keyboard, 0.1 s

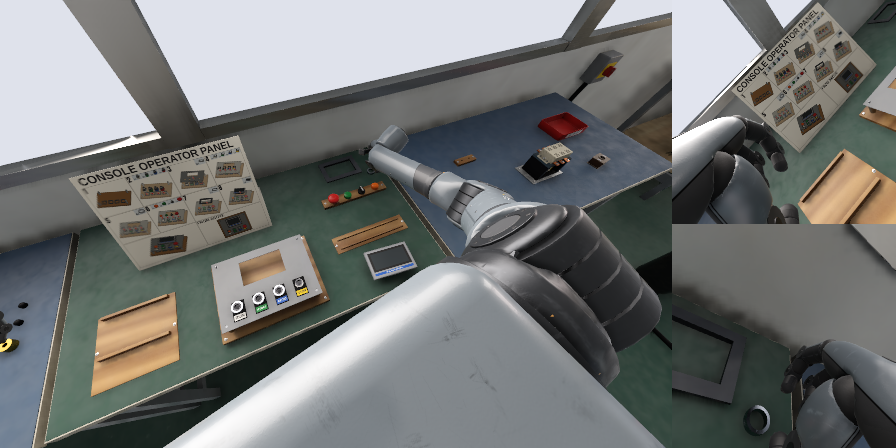R 149 669 704, 1 100 2, -4 -2 100, 23, tips 17 19 108, 26 74 109, 6 44 75, -13 41 66. L -530 425 29, 0 100 0, 14 0 -99, 19, tips 18 -21 108, 26 -70 109, 6 -44 75, -13 -40 67. Base. Head -33 57. Camera 715, 0 84 54, 100 0 0

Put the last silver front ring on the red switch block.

R> a1 f4 w1
